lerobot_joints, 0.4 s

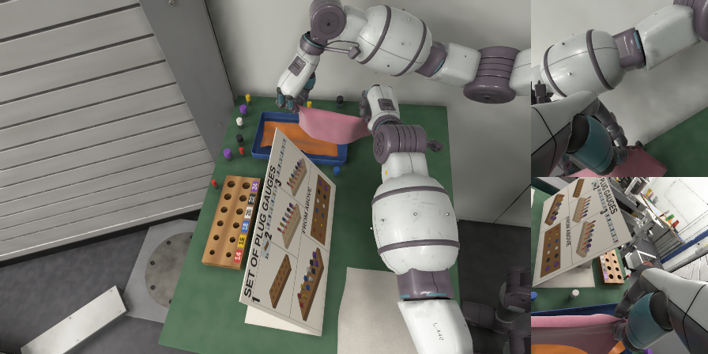R joints 55 23 -15 78 46 -88 -45, 826 -267 191, 8 -18 -98, 57 81 -10, 0, tips 22 51 151, 30 69 154, 6 65 153. L joints 63 19 -71 101 44 -35 2, 625 -265 189, 31 -39 -87, -23 85 -47, 0, tips 22 -50 152, 30 -68 154, 6 -65 153. Torso joints 554. Base. Camera 596 404 945, 27 -47 -84, -94 -30 -14
{"right_j1.pos": 54.6, "right_j2.pos": 22.7, "right_j3.pos": -15.3, "right_j4.pos": 77.6, "right_j5.pos": 46.2, "right_j6.pos": -87.6, "right_j7.pos": -45.1, "right_grip.pos": 0, "right_thumb_x.pos": 21.9, "right_thumb_y.pos": 51.0, "right_thumb_z.pos": 151.3, "right_index_x.pos": 29.7, "right_index_y.pos": 68.8, "right_index_z.pos": 154.1, "right_middle_x.pos": 5.7, "right_middle_y.pos": 64.9, "right_middle_z.pos": 152.7, "left_j1.pos": 62.9, "left_j2.pos": 19.2, "left_j3.pos": -71.4, "left_j4.pos": 100.8, "left_j5.pos": 44.1, "left_j6.pos": -34.8, "left_j7.pos": 2.0, "left_grip.pos": 0, "left_thumb_x.pos": 22.0, "left_thumb_y.pos": -49.8, "left_thumb_z.pos": 151.6, "left_index_x.pos": 30.1, "left_index_y.pos": -68.4, "left_index_z.pos": 154.0, "left_middle_x.pos": 6.3, "left_middle_y.pos": -65.5, "left_middle_z.pos": 152.7, "t1.pos": 554.4, "forward.pos": 0.0, "left.pos": 0.0, "turn_left.pos": 0.0}

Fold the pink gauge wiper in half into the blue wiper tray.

{"right_j1.pos": 61.9, "right_j2.pos": 21.4, "right_j3.pos": -18.5, "right_j4.pos": 63.7, "right_j5.pos": 43.5, "right_j6.pos": -82.9, "right_j7.pos": -52.6, "right_grip.pos": 0, "right_thumb_x.pos": 23.1, "right_thumb_y.pos": 64.1, "right_thumb_z.pos": 146.2, "right_index_x.pos": 29.2, "right_index_y.pos": 58.0, "right_index_z.pos": 150.1, "right_middle_x.pos": 5.8, "right_middle_y.pos": 63.6, "right_middle_z.pos": 152.2, "left_j1.pos": 67.1, "left_j2.pos": 14.3, "left_j3.pos": -74.5, "left_j4.pos": 88.3, "left_j5.pos": 51.1, "left_j6.pos": -26.1, "left_j7.pos": -3.2, "left_grip.pos": 0, "left_thumb_x.pos": 23.1, "left_thumb_y.pos": -62.6, "left_thumb_z.pos": 147.1, "left_index_x.pos": 29.3, "left_index_y.pos": -58.3, "left_index_z.pos": 149.9, "left_middle_x.pos": 6.5, "left_middle_y.pos": -63.1, "left_middle_z.pos": 151.5, "t1.pos": 554.1, "forward.pos": -0.1, "left.pos": -0.2, "turn_left.pos": 0.0}
